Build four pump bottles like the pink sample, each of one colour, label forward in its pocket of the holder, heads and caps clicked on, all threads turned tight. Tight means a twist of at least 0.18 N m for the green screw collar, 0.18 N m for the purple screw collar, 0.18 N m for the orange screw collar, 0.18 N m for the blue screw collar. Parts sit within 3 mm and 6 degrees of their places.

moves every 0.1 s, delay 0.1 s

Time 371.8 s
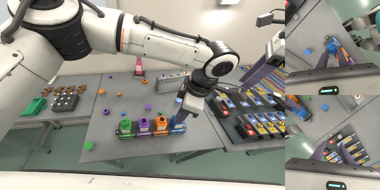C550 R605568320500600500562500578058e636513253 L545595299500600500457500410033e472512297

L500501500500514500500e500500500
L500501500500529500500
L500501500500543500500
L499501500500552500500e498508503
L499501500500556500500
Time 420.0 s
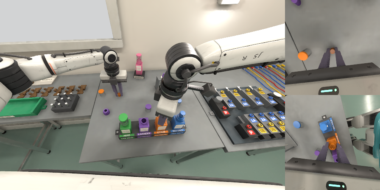C550 R527595296500600500455500411032e599510290 L468619350500600500600500506020e415540298

R500501501500543500500
R500501501500552500500e499489497
R500501501500556500500
R500501500500557500500
R500501500501557500500e497489497
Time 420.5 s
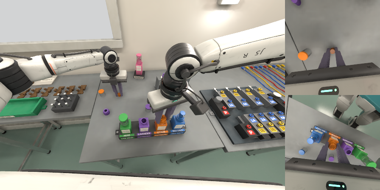C550 R527595296500600500400500496032e598505289 L468619350500600500600500506020e415540298

R500501500501557500500
R500501501500557500500e495488496
R500501501500557500500
R500501500500557500500
R500501500500556500500e494487496
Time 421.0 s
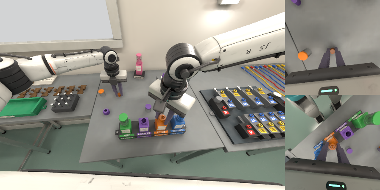C550 R527595296500600500440500580032e596499287 L468619350500600500600500506020e415540298

R500501500500556500500
R500501500500557500500
R500501500500557500500e491485494
R500501500500557500500
R500501500500557500500
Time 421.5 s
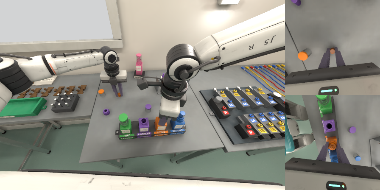C550 R527595296500600500541500591032e591491284 L468619350500600500600500506020e415540298

R500501500500557500500e487483492
R500501500500557500500
R500501500500557500500
R500501500500557500500
R500501500500557500500e480482489
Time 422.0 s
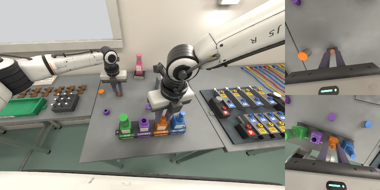C550 R527595296500600500600500507032e584482279 L468619350500600500600500506020e415540298

R500501500500557500500
R500501500500556500500
R500501500500556500500
R500501500500555500500
R500501500500546500500
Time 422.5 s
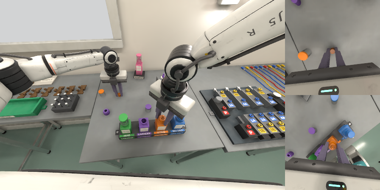C550 R527595296500600500554500416032e572473272 L468619350500600500600500506020e415540298

R500501501500534500515
R500501501500519500500
hold
hold
hold
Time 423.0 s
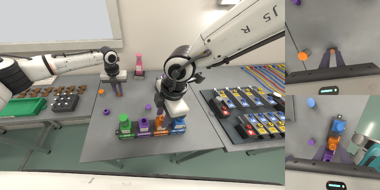C550 R527596296500600500524500403047e568471270 L468619350500600500600500506020e415540298

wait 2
R500500499500486499500
R500500499500471500500
R500500500500459500500
R501500500500451500500
R500500501500447500500
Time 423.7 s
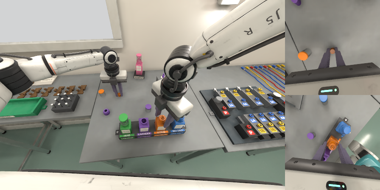C550 R527596296500600500574500432047e575475274 L468619350500600500600500506020e415540298

R500500500500446500500
R499500500500446500500
R500500500500446500500
R500500501500447500500
R500500500500447500500e514515508
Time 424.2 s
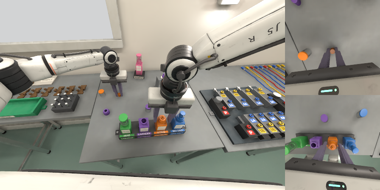C550 R527596296500600500598500518047e586484280 L468619350500600500600500506020e415540298

R500500500500446500500
R500500499500446500500
R500500500499446500500e511515507
R500500500499446500500
R500500500500446500500
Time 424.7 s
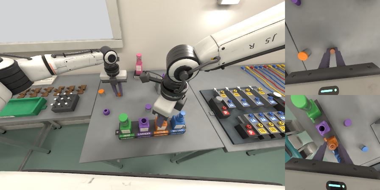C550 R527595296500600500526500596047e592493284 L468619350500600500600500506020e415540298

R500500500500446500500e508512505
R500500500500446500500
R499500500500447500500
R500500500500447500500e506510503
R500500500500448500500
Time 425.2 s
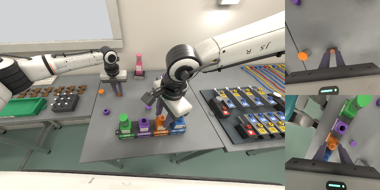C550 R527595296500600500440500580047e596500287 L468619350500600500600500506020e415540298

R500500499500456500500
R500500500500467500471
R500500501500482500500
hold
hold
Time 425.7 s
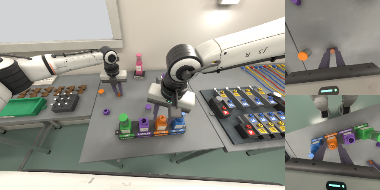C550 R527595296500600500405500531041e597503288 L468619350500600500600500506020e415540298

hold
hold
R500500499500502500500
R500501499500514500500
R500501500500529500500e496492498
R500501500499542500500
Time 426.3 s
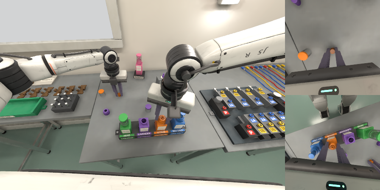C550 R527595296500600501411499545032e597502288 L468619350500600500600500506020e415540298

R500501500499552500500
R500501499500556500500e493487496
R500501499500557500500
R500501500500557500500e492486495
R500501500500557500500
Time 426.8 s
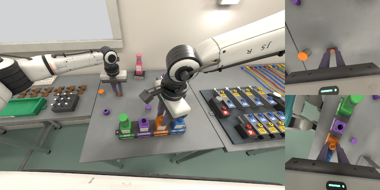C550 R527596296500600500489500599032e593495285 L468619350500600500600500506020e415540298

R499501500500557500500e490485494
R499501500500557500500
R499501501500557500500e489485493
R500501501500556501500
R500501501500556500500e486483491
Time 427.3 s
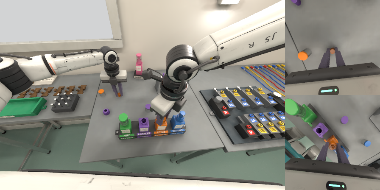C550 R527595296500600500582500557032e588487282 L468619350500600500600500506020e415540298

R500501501500557500500
R500501501501557500500
R500501500501557500500
R500501501501557500500
R500501501500557499500
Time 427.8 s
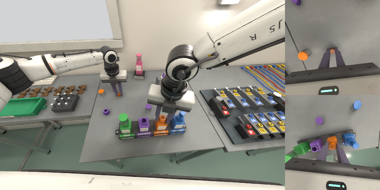C550 R527595296500600500589500455032e579477276 L468619350500600500600500506020e415540298

R500501501500556499500
R500501501501554499500
R501501501501546500500
R500501500500536500500
R500501500500521500500
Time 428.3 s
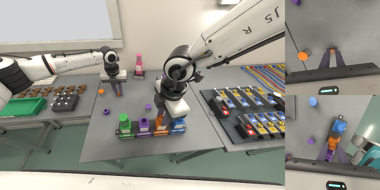C550 R527596296500600500511500401033e567471269 L468619350500600500600500506020e415540298

R500501500500508500500
hold
hold
R499500500500501500514
hold
hold
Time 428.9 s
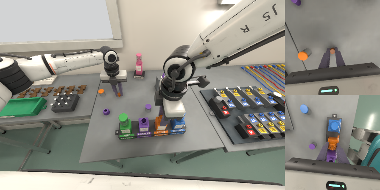C550 R527596296500600500504500400033e566471268 L468619350500600500600500506020e415540298

hold
hold
hold
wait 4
R501492500
R501477501
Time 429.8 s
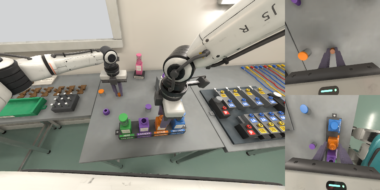C550 R527595296500600500503500400047e567470268 L468619350500600500600500506020e415540298

R504466503500496500485 L501493497500499500500
R509463508500491500500e532496490 L502481493500497500500e496488499
R518470519500481500500e549512506 L506473483500492500500e492484497
R530482533499468500500e563534523 L512472468499486500500e490485495
R536492545499458500500e564552533 L520473458499481500500e492486496
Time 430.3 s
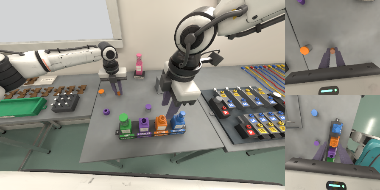C550 R532579303500600500525500403041e590475268 L470611344500600501599500515020e411534297

R534498553501453500500e547554531 L526472453499478500500e498486499
R527502555501451499500 L531472452499477500500e508485503
R518503556501450499500 L535473454498477500500
R507502557501449500500 L539473457498477500500
R499502558501449500500 L543474460499477500500
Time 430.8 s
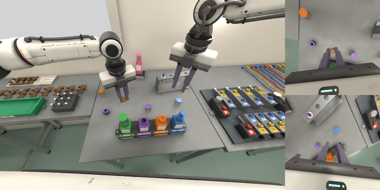C550 R547577334499600499595500469032e600497283 L489594318500600500582500557020e416526299

R490503557501451500500 L545475464499479500500
R482503554501455500500 L546476469499480499500e540480508
R479502549502460500500 L546478472500480499500
R479501540502468500500 L548482474500481500500
R483501527502478500500 L547487478500483500500
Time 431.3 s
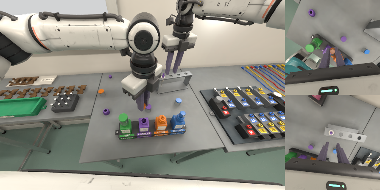C550 R540578359500600499592501540032e578511297 L512583302499600501558500582020e440516303

R489501513502489500500 L538493483499486499500
L526498489500491499500
R497500501501499500500 L513500495500496499500
R499500501
hold
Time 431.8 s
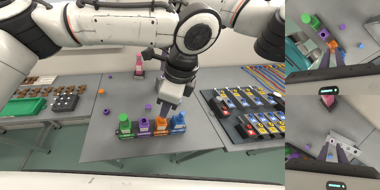C550 R537579364500600500585500553032e572513298 L527580296500600500542500591020e452515303

hold
R498515499 L499504500
R498529499 L499509501
R499532500 L500511502
R500526500 L500510501
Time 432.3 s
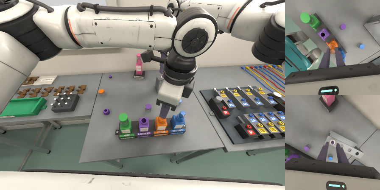C550 R536587364500600500585500553032e574516299 L526582296500600500542500591020e452516303

R499515500 L500509499e501500500
R500505500 L500508500
L500507500
R500500500 L500507500
hold
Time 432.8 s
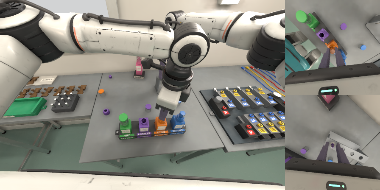C550 R536592364500600500585500553032e574518299 L527587296500600500542500591020e452517303

L499503500
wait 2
R500500500500500500477 L499506500
L499509500
L499512500
L499514500
L499514500
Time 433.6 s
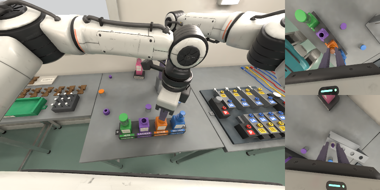C550 R536592364500600500585500553026e574518300 L527587297501600500542499591020e452518304

L499513500
hold
hold
R499501501499500500495 L499507500
R499501501499500500504 L499502500
L499498500
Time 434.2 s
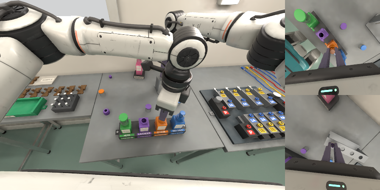C550 R536592364500600500585500553012e573519300 L527588296500600500542500591020e452518304

L499494500
R500501500 L500493500
hold
hold
hold
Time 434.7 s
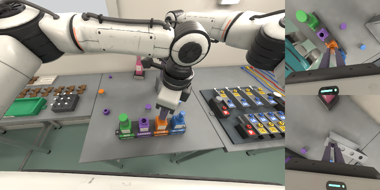C550 R536592364500600500585500553013e574518299 L527586296500600500542500591020e452517303

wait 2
L499503501
L499505501
L499505500
L500503500500500500516
L500502500
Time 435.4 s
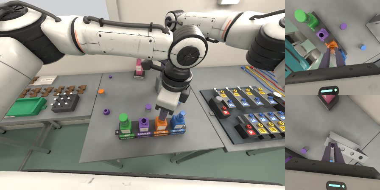C550 R536592364500600500585500553013e574518299 L527587296500600500542500591020e451518303

hold
hold
hold
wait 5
L500498500
L498487501500499500500
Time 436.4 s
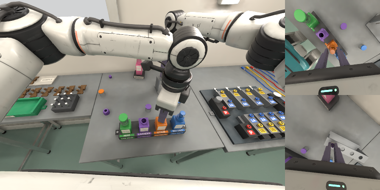C550 R536592364500600500585500553013e574518299 L526588296500600500542500591036e451518303

R499498500 L495476502500496500518
R500485500 L487476504500489500500
R500468500 L476482507500480500500e477486497
R500450500 L462489512500468500500e462488496
R499440499 L451495516500459500500e452493494
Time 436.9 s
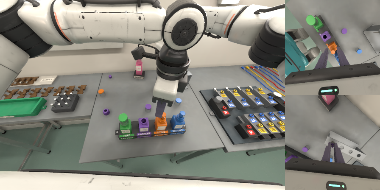C550 R536579364500600500585500553013e572513298 L516577300501600500512500599054e440512302

R498443497 L446498517499455500500e448496490
R496455492 L445498517499454501500e449496486
R491473479 L445499517500453501500e451498483
R486489465 L447502517500454501500e454501481
R480499451500500500500e532476484 L452512515500459501500e460506482
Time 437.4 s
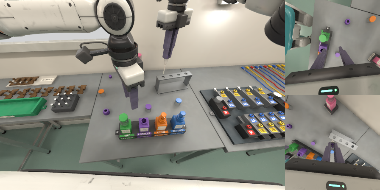C550 R533559357500600500585500553013e574501294 L489576308501600500438500579054e412511293

R476504442e528477483 L457523513499464501500e467511484
R474506438e520481485 L460535513500467501500
R474506438 L462543513500468500500
R473505439 L464545512500469500500
R473505439 L466542511500471501500
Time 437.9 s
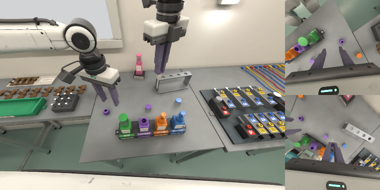C550 R519561322501600501585499553013e584490286 L464596316501600500402501517054e396520285

R474505440 L472534508500477501500
R476505444e491485491 L480524506501484500500
R480505454 L490512504501492500500
R485504467 L497504501
R492503483
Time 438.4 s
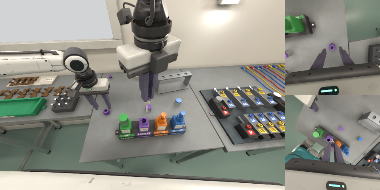C550 R509564297501600501585499553013e580484281 L455607318500600500400500491054e391526281

R497501495 L501500500500500500500
hold
hold
R501506500 L501512499
R501512500 L501525499
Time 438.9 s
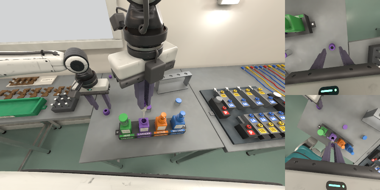C550 R507565294500600500585500553013e580484282 L455609318500600500400500491054e391527282

R501519500 L501529499e503508504
R500524500 L500524499
R500529500 L500513500
R500531500 L500504500
R500530500
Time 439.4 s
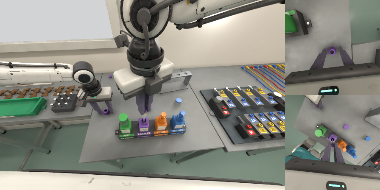C550 R507577294500600500585500553013e578488285 L455619318500600500400500491054e392530283

R500528500 L500500500
R500523500
R500518500
R500513500e495502503
R500510500
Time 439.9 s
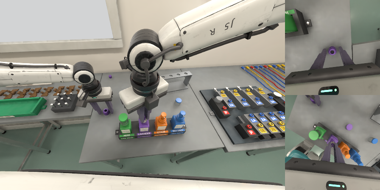C550 R507591294500600500585500553013e576492289 L455619318500600500400500491054e392530283

R500506500
R500503500
R500501500
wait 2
R500501500500500500515 L500500500500500500464
hold
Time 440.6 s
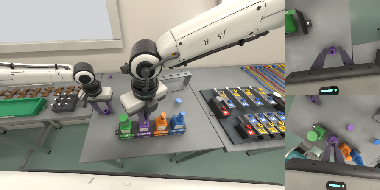C550 R507592294500600500585500553013e575493289 L455619318500600500400500491054e392530283

hold
hold
hold
hold
R501491501
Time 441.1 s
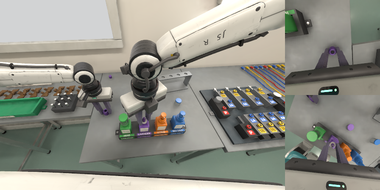C550 R507593294500600500585500553028e575493289 L455619318500600500400500491033e392530283

R501475501
R505467504500500500526 L501492499500499500500
R514469510 L504478498500497500500
R526478521 L514464494500492500500
R540490531 L526454488500486501500
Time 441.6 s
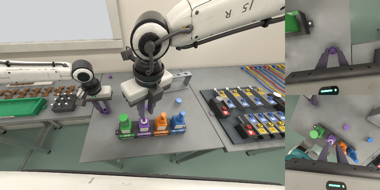C550 R514578299500600500585500553028e585490285 L458610316501600500401501485033e393526283

R549502538 L534450485500481501500
R551511539e534515495 L538449483499479500500e523471512
R548521537 L538450482499478499500e526468511
R545531535 L538451482499478500500
R544538534 L540460481499476500500
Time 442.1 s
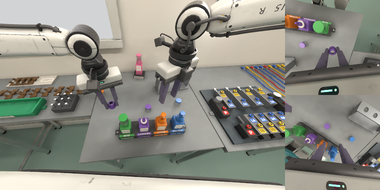C550 R540587320500600500585501553054e603500283 L478583308500600500414500449033e406511290

R543538533 L544475479500474499500
R537533529 L548491478500473499500e542480511
R528526522 L549505477500472499500e547484511
R517516514 L543515481500475499500e543492510
R507506507 L531520486500481499500e532499508
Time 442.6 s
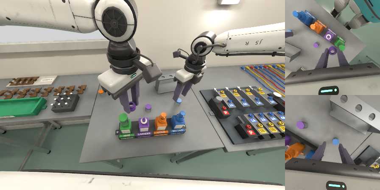C550 R556602333500600499585501553054e609510285 L501578297499600500445500416033e429501296

R501501502 L518517492500489499500
L507508497500496499500
hold
hold
hold
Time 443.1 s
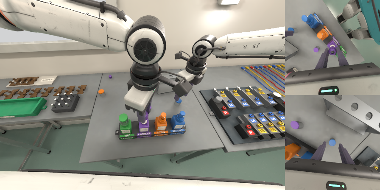C550 R558603334500600500585500553054e609511285 L508583294500600500458500409033e434502297

hold
R499514499 L500506500
R499529499 L500512500
R499533499 L500515500
R500526500 L500515501500499500500
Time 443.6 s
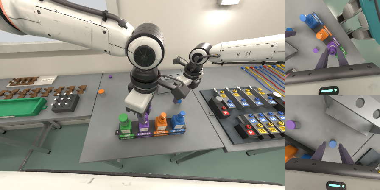C550 R557614333500600500585500553054e608515287 L508588294500600500458500409033e435504298

R501514500 L500513500
R500505500 L500511500
L500509500
L500507500
L500504500
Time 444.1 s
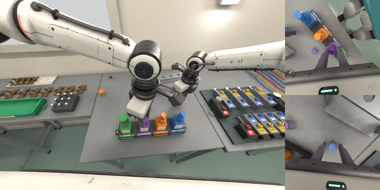C550 R557616333500600500585500553054e608517288 L508593294500600500458500409033e435506299

hold
hold
R500500500500500500464 L500502500
L500503500
L500503500
L500502500500503500500
